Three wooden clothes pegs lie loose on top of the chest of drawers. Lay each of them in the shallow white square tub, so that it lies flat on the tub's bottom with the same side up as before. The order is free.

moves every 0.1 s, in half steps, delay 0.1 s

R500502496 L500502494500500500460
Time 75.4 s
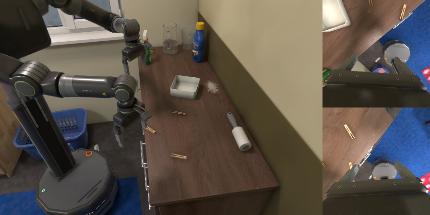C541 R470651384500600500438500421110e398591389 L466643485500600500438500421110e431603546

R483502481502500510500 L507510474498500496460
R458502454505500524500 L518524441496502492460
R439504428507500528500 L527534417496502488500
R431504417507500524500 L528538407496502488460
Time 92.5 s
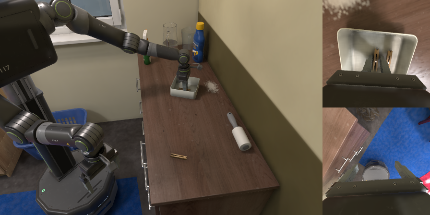C541 R445670352500600500438500421110e379631377 L532695512508600497470500405022e457620516

L498418494
L495406476500500496500
L492418452498500494500
L489452422498500494500
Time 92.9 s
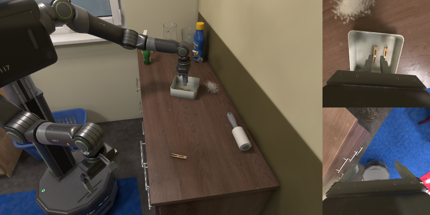C541 R446670352500600500438500421110e379631377 L532681510510599497470500405022e455617524

L488484396498500494514
L487504384498500492500
L486508386498498492500
L486510388496498492500
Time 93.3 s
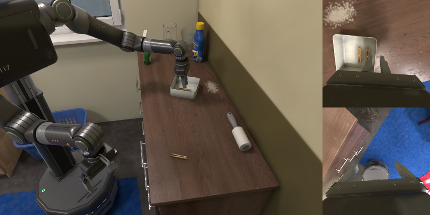C541 R446670352500600500438500421110e379631377 L529675491515599496470501405022e454622520

L486512388496500492500
L486512388498500492500
L486510388498500492500
L486510386498500492500
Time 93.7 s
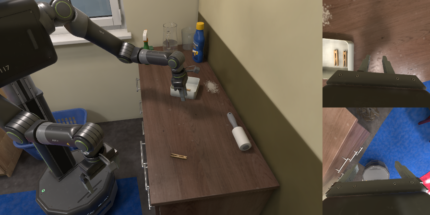C541 R446670352500600500438500421110e379631377 L526676467521597494471500404036e452631506

L486512388498498490500
L486512388498498490500
L486510388498500492500
L486510388498500492500
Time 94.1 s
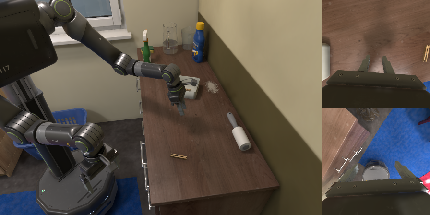C541 R445670352500600500438500421110e379631377 L522679439529595492472500404036e448637482

L486512388498498492500
L486512388498500492500
L486510388498500490500
L486510390498498490500
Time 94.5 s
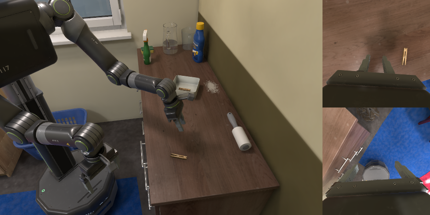C541 R446670352500600500438500421110e379631377 L519681415534593490472500404036e444636463

L486510392498498492500
L488508406498500494500
L491508424498500494500
L494506458
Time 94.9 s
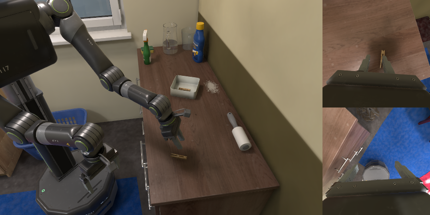C541 R445670352500600500438500421110e379631377 L516682394540591489473500404036e442631448

L497504486
hold
hold
hold
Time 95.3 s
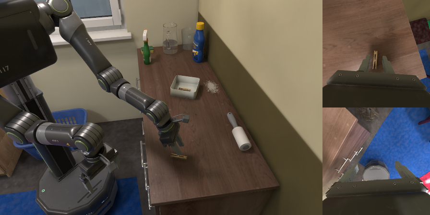C541 R446670352500600500438500421110e379631378 L516682391541591489473500404036e441630447

hold
L502504496
hold
L502504498
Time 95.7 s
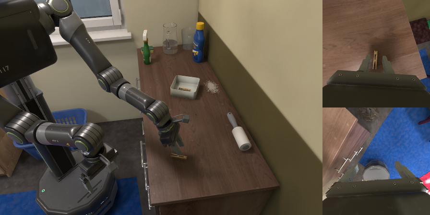C541 R446670352500600500438500421110e379631377 L516682391541591489473500404036e442630447

hold
hold
L500532498
L502558498
L502556498
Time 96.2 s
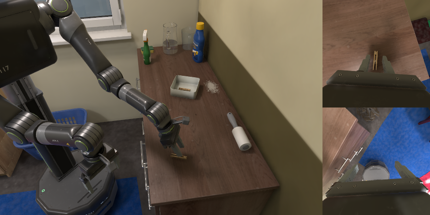C541 R445670352500600500438500421110e379631377 L516689391541591489473500404036e442629446

L500540496500500500471
L500528496
L500518496
L500510498
